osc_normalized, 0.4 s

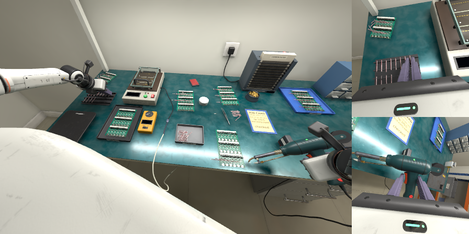R 487 -300 122, 57 -31 -76, 43 -68 60, 45. L 495 673 25, 53 22 -82, 38 -92 0, 7. Base. Head 27 50. Camera 139 35 519, 57 29 -76, 45 -89 0

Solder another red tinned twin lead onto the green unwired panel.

[0.000, 0.000, 0.000, 0.000, 0.000, 0.000, 0.32, -0.011, -0.005, 0.015, 0.000, 0.000, 0.000, 0.94, 0.000, 0.000, 0.000, 0.000, 0.000]
